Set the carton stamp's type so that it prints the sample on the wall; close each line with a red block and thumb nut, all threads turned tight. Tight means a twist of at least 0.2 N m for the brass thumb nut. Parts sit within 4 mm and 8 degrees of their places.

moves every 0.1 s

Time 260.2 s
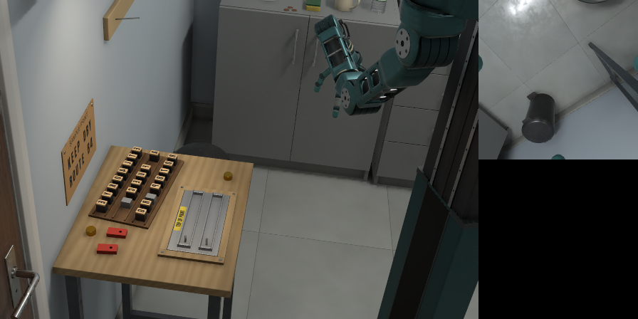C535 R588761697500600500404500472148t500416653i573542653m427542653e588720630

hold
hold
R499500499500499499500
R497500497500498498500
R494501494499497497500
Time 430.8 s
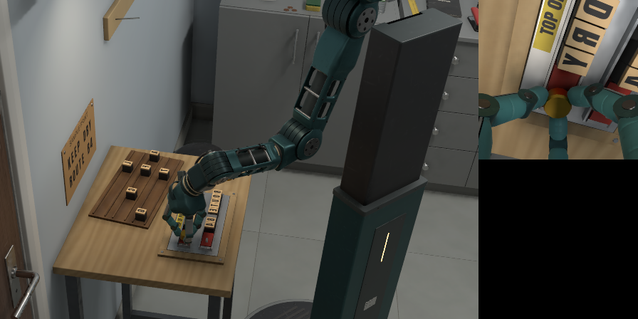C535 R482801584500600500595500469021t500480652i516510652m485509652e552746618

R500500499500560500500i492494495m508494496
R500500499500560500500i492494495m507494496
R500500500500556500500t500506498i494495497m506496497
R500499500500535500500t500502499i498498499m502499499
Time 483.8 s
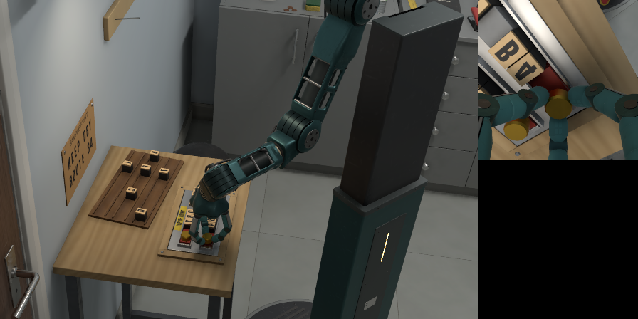C535 R496801583500600500529500404023t500481651i517510651m482510652e549736611

R500498500500478500500t500499500i501501500m498501500
R500499500500455500500t500498500i501501500
R501499501500443500500
R500499500500441500500t500498501i502501501m501500501
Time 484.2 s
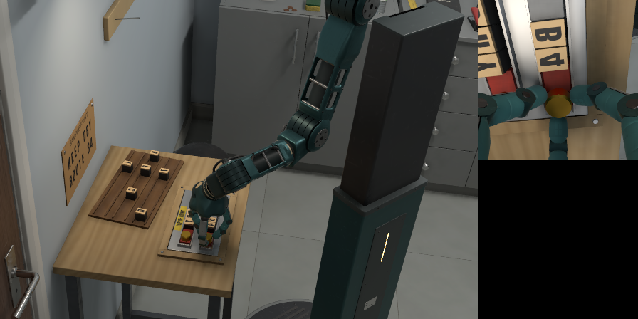C535 R496801583500600500580500440027t500479651i519511651m481511652e556739617

R500501500500440500500t500498501m502499501
R500502500500445500500t500498501m503498501
R500501501499465501500t500502499i498499499m502499499
R500500501499491501500t500506498i493496497m506497497
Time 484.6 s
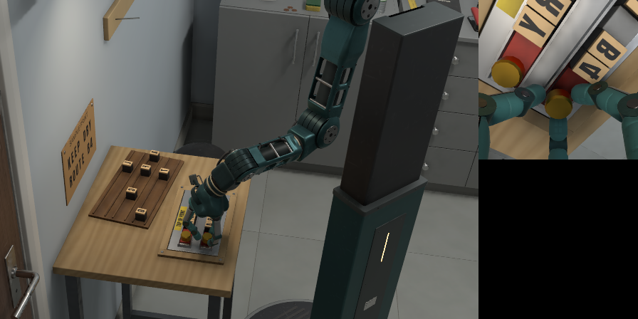C535 R496801583500600500600500498028t500477652i520512652m482510653e563741625

R500501501500522500500t500509496i489493495m510494494
R500501500500546500500
R500500499500557500500t500505498i494497498m509495496
R499499499500559500500t500505498i494496497m509495495
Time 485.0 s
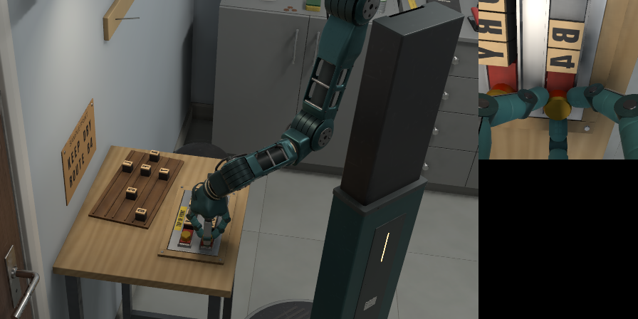C535 R496802583500600500585500448021t500481651i516509650m483510651e558740620

R499499500500559500500
R499499500500556500500t500504499i495497498m507496497
R499498500501536500500t500501499i498499499m502499499
R499498500501510499500t500499500i501500500m499500500
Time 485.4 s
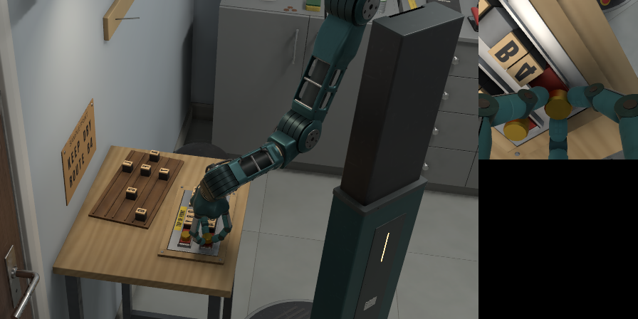C535 R496802583499600500529501404023t500481651i517510651m483510652e549736611

R499498500500479499500t500498500m499501500
R499498500499455500500
R501499501500443500500
R501500501500440500500t500500502i502501501m501499501
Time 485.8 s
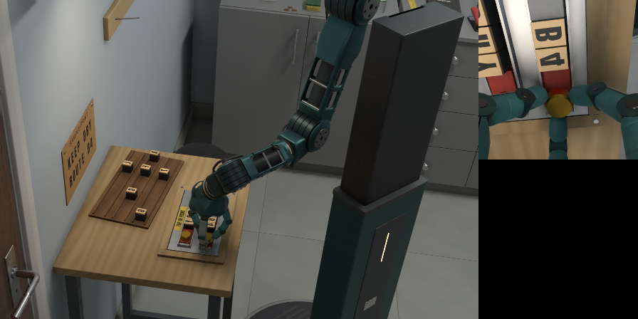C535 R496801583500600500580500440026t500479651i518511651m481511652e556739617

R501501500500440500500t500502501m499501500
R500502500500445500500m499501500
R499502500500465501500t500501500i498499500m503498499
R500501501499491501500t500504498i493496497m508496497
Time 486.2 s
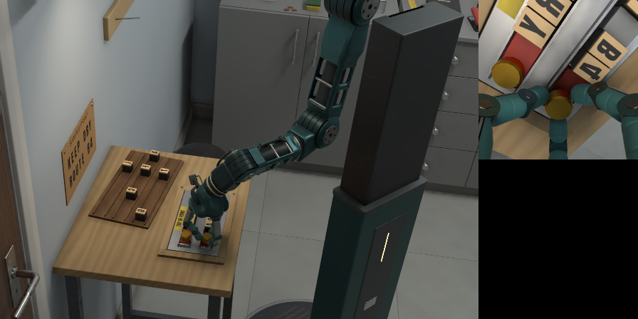C535 R495801583500600501600500498026t500480652i520511652m481511652e563741625

R501500500499522500500t500506497i490494496m511494496
R501500500500545499500t500506497i491495496m511494495
R500500500500557500500t500504498i496498498m507496497
R500500500500559500500t500505498i495497498m508495497
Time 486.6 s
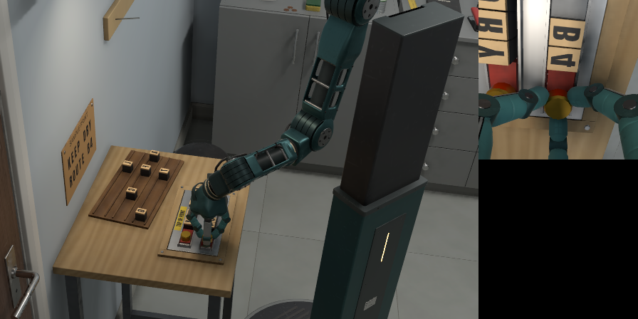C535 R496802583500600499579500439022t500481651i516510651m483510652e558740620

R500500500500560500500t500506498i494496497m509495496
R500499501501556500500t500505498i495497498m507496497
R500499501501535500500t500501499i498499499m502499499
R500499501501509500500t500499500i501500500m499500500
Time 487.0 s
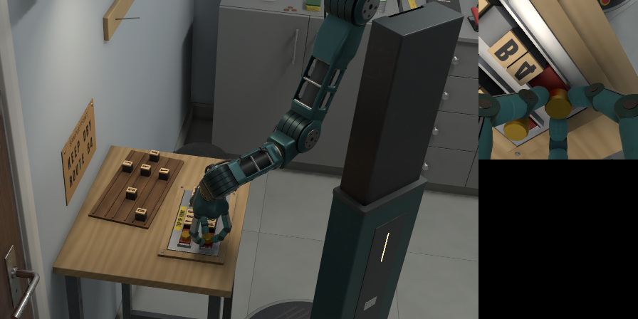C535 R496802583499600500529500404023t500481651i517510651m483510652e549736611

R500498501500478499500t500498500i501501500m499501500
R500498500500455499500t500498500i501501500m498501500
R500499501500443500500
R500500500499440500500t500501501i502501501m502499500
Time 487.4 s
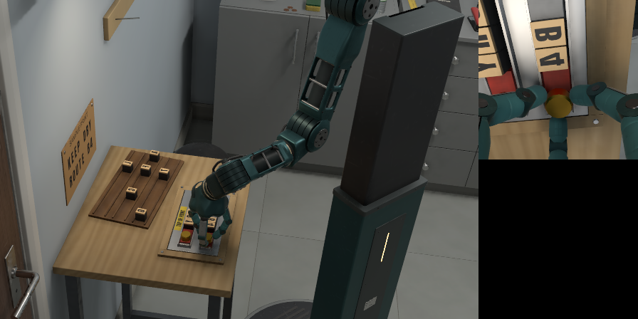C535 R496801583500600500580500440027t500478652i519511652m481511652e555738617

R500501500499440500500t500501500i499500500m502499499
R500501500500445501500t500504499i495497498m507496497
R500501501500465501500t500507497i490494496m510494495
R500500501499486501500t500507497i490494495m511494495
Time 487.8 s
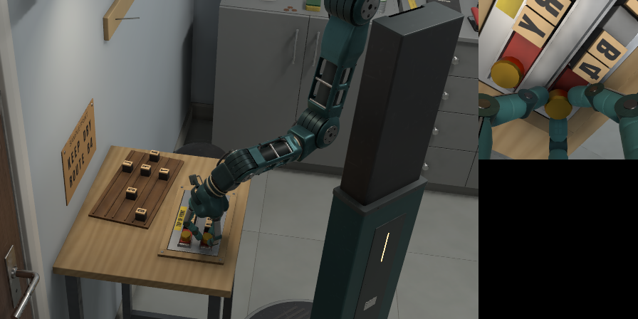C535 R495802583500600501600500499022t500481651i517510651m483510651e563741625

R500500500i492495496
Rt500505498i494497497m509495496
R500500500500504500500t500503499i496498499m507496498
R500500500500523500500
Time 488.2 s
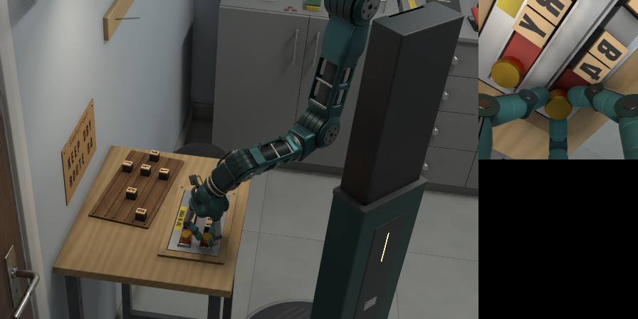C535 R496802583499600500600501495022t500481651i517510651m483510652e564741626

R500500500500544499500m507496497
R500501499500556499500
R500501499500559500500t500504498i494497497m508495496
R500500500500559500500t500505498i493496497m508495496
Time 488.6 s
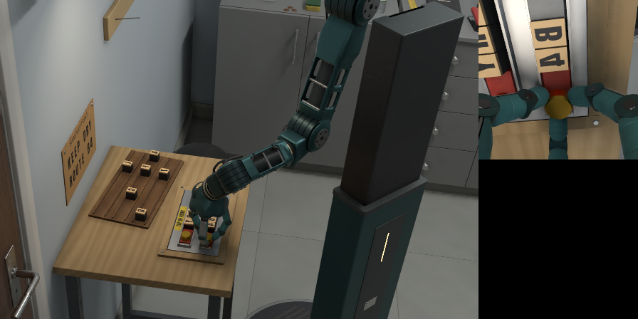C535 R496802583500600499566500425021t500481651i517510651m484509652e556739617

R500500500501555500500t500504498i494497497m507496497
R499499500501536500500t500501499i498499499m502499499
R499499500500510500500t500499500i501500500m499500500
R500499500500478499500t500498500i501501500m499501500
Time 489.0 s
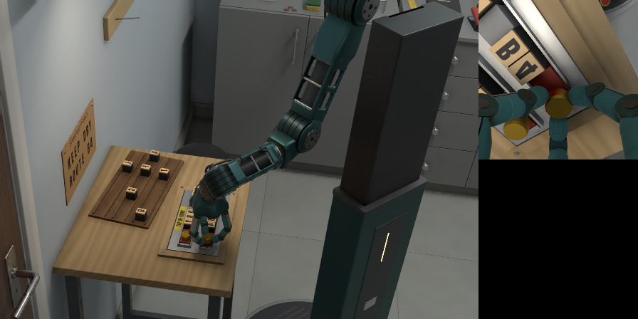C535 R495801583500600500534500406024t500480651i518510652m483510652e549736611

R500499500500454499500t500498500i502501500m498501500
R500499500500443500500t500498500
R501500500499441500500t500501501i501501501m502499501
R501501500499441500500t500502501i501501501m499500501
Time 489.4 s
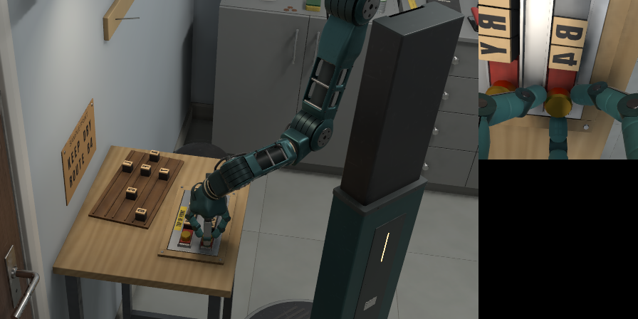C535 R496801583501600500592499460027t500478652i520511652m482510652e558740620

R500502501500445501500t500503501
R499501501500465501500t500501499i498499499m503499498
R500500500500490501500t500505498i492495497m509495496
R500500500500521500500t500508496i488493495m513492494
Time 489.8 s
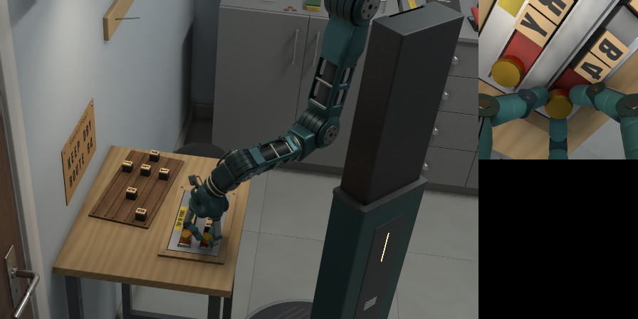C535 R496802583500600501600500496023t500481652i517510651m483510652e563741625

R500501500500545500500
R500500500500558500500t500505498i495497498m508495497
R500500500500560500500t500505498i494496497m509495496
R500500500500560500500t500506498i493496497m510494496
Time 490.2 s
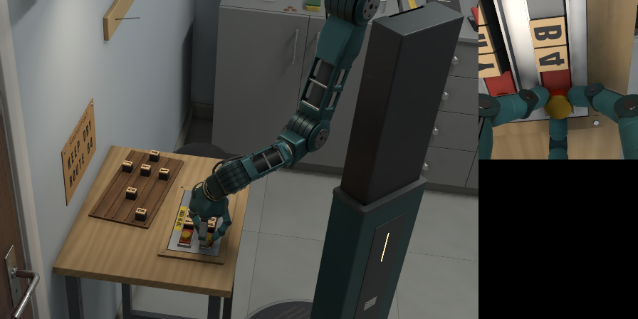C535 R496802583500600500573500432021t500481651i517510651m483510652e556739617

R500499500500555500500t500505498i494496497m508495496
R500499500501535500500t500502499i498499499m503498499
R500499501501509500500t500499500i501500500m499500500
R500498500500478500500i501501500m498501500
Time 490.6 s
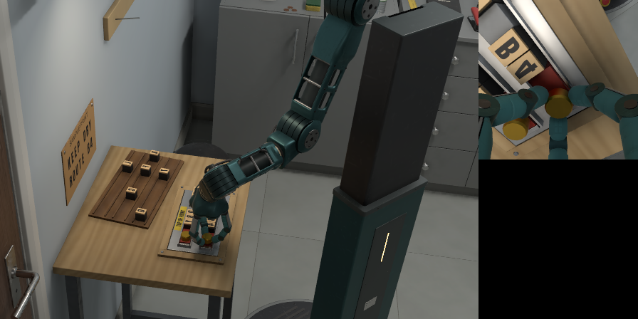C535 R495802583500600500535500406024t500480652i518510652m483510653e549735611

R500499500500455500500t500498500i501501500m498501500
R500499501500443500500t500498500i501501500m498501500
R500499501500441500500m502499500
R500501501500440500500t500503499i497498499m505497498
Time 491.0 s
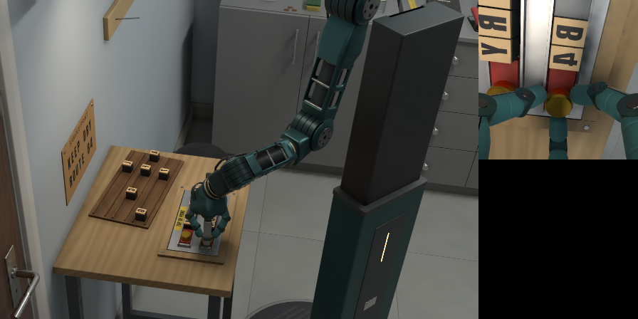C535 R496801583500600500587500450027t500478652i519511652m481511652e558740620

R500502500500445500500t500507498i492496497m509495496
R500501500500465501500t500509497i489494496m511494495
R500500501499491501500
R500500500499521500500t500504498i493496497m508495496
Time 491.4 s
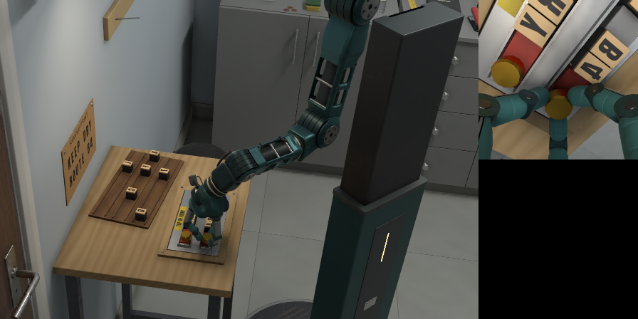C535 R495802583500600500600500499021t500481651i517510651m484509652e563741625

R500500500500545500500t500503499i495497498m507496497
R500500500500557500500
R500500500500560500500t500504498i494497497m508496496
R500500500500560500500t500505498i493496497m509495496
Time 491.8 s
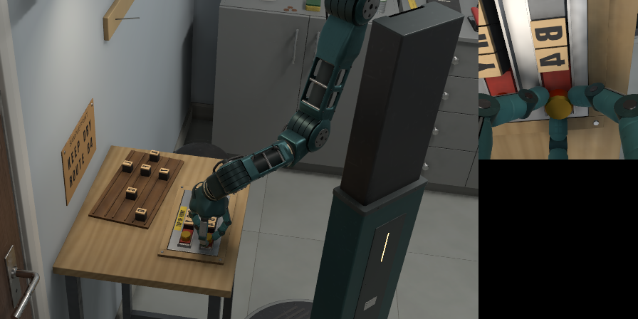C535 R496802583499600499566500425022t500481651i517510651m484509652e556739617

R500500500501556500500t500504498i494497497m507496496
R500499500501536499500t500501500i498499499m502499499
R499499500500509499500t500499500i501500500m499500500
R500499500500478499500t500498500i501501500m499501500
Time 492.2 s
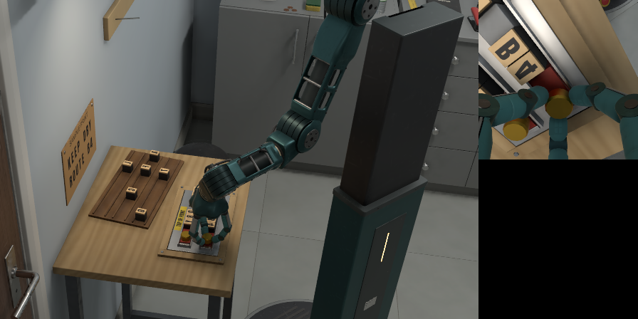C535 R495802583500600500535500406024t500480652i518511652m483510652e549735611

R500498500500455500500t500498500i501501500m498501500
R501499500500443500500t500498500
R501500500500441500500t500501501i501501501m502499501
R501501501500440500500t500500501i499499500m502499500
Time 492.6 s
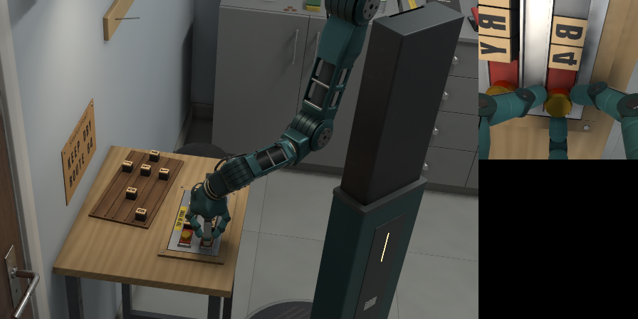C535 R496801583500600501592500460026t500479652i520511652m482510652e558739619

R500502501499444500500t500504499i494497498m506497498
R499501501499465501500t500499500i496498500m501500500
R500501501500491501500t500502499i498499499m504498498
R501501501500522500500t500505499i495497498m508495497
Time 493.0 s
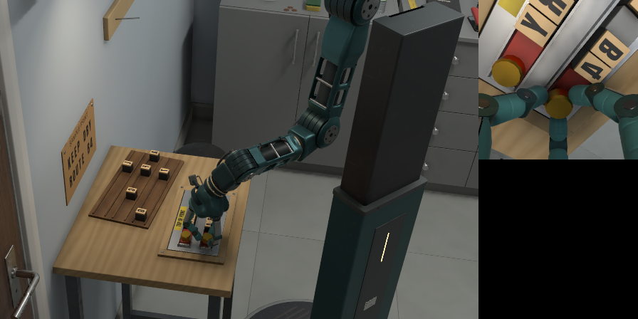C535 R496802583500600500600500496024t500480652i518510652m483510652e563741626

R500501500500546499500t500509497i491495495m512493494
R499500500500557500500
R500500500500559500500
R500500500500560500500
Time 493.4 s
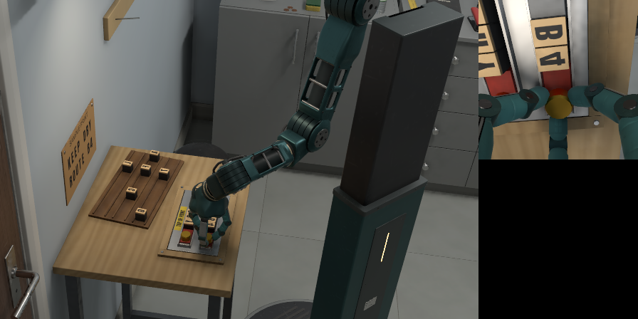C535 R495802583500600499566500425021t500481652i517510651m484509652e556739617

R500500500500556500500t500505498i494496497m508496497
R500499500501535500500t500502499i498499499m503499499
R500498500501509499500t500499500i501500500m499500500
R500498500500478499500t500499500i501501500m499501500
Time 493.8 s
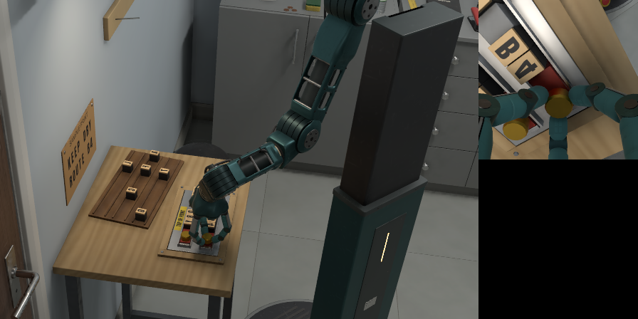C535 R495802583500600500534500406024t500480652i518511652m483510652e549735611

R500499500499455500500t500498500i501501500m498501500
R501499501500443500500t500498500i501501500m498501500
R501499501500441500500t500499500m501499500
R501501501500440500500t500503499i497498499m504498498
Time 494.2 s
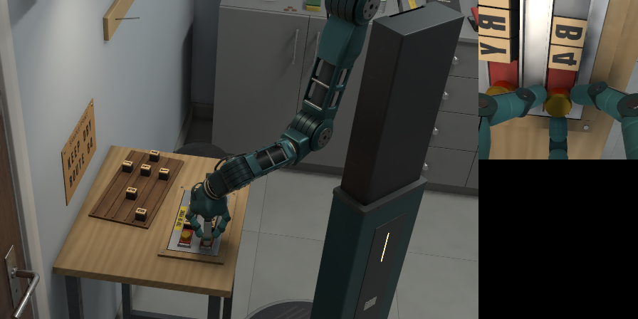C535 R496801583501600500587499450027t500478652i519511652m482510652e558739619

R500502501500444501500t500507498i492496497m509495497
R499501500500465501500t500509497i489494496m511493495
R499500501499491501500i491495496
R500500500499522500500m510494495
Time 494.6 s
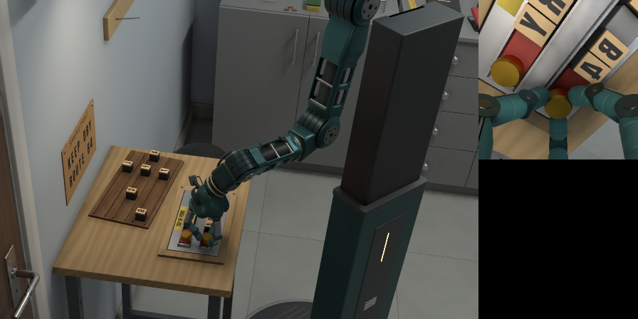C535 R496802583500600500600500496021t500481652i517510651m484509652e563741625

R500501500500546500500
R499501500500557500500t500505498i494497497m508495496
R499500500500559500500t500506498i493496497m509495496
R499500500500560500500t500507497i492496496m510495495
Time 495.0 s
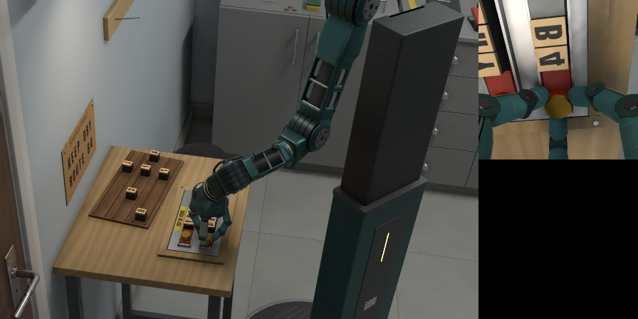C535 R496802583500600499574500433021t500481652i517510651m484509652e556739617

R500500500501556500500t500505498i494497498m507496497
R500499501501536499500t500502499i498499499m502499499
R500499501500510499500t500499500i501500500m499500500
R500499500500479499500i501501500m499501500
